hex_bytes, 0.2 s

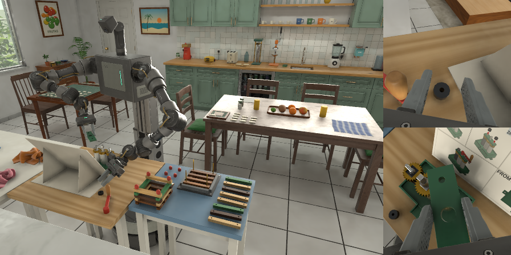R -631 678 1443, 33 79 -51, -84 0 -54, 40. L -476 805 1131, -66 56 -50, -60 0 80, 41. Base. Camera 880, 0 40 92, 100 1 0

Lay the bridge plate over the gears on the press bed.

8DB78687E92B80D697FD88008008008008008009F9800800800
